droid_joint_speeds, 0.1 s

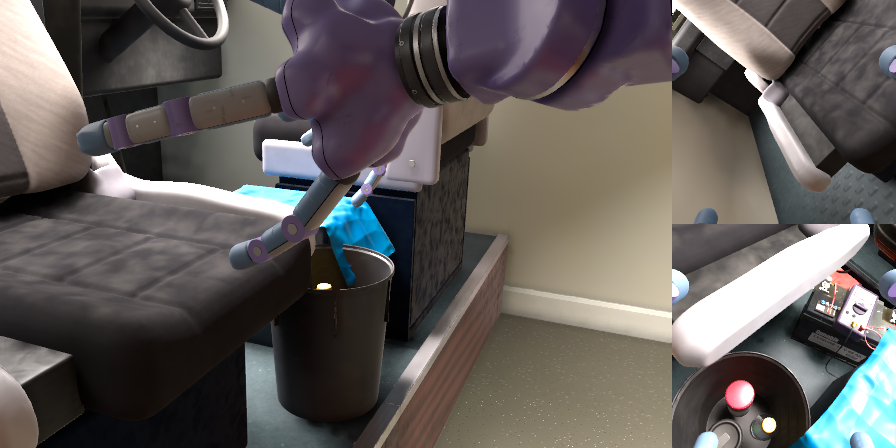R joints 9 12 80 59 -54 91, 708 -260 477, 69 36 -62, 13 -91 -39, 195, tips 0 -110 179, 109 0 179, 0 109 179, -109 0 179. L joints -26 49 112 20 -8 117, 587 387 630, 93 -23 -29, -25 -97 -2, 195, tips 0 110 179, 110 0 179, 0 -110 179, -110 0 179. Camera 340 872 713, 27 -91 -30, -96 -29 1

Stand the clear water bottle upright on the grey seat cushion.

[-0.01, -0.17, -0.07, -0.69, -0.01, 0.88, 0.00, 0.000, 0.000, 0.000, 0.000, 0.000, 0.000, 0.000, 0.000, 0.000, 0.000, 0.000, 0.000, 0.00, 0.00, 0.00, -0.01, 0.00, 0.02, 0.00, 0.000, 0.000, 0.000, 0.000, 0.000, 0.000, 0.000, 0.000, 0.000, 0.000, 0.000, 0.000]
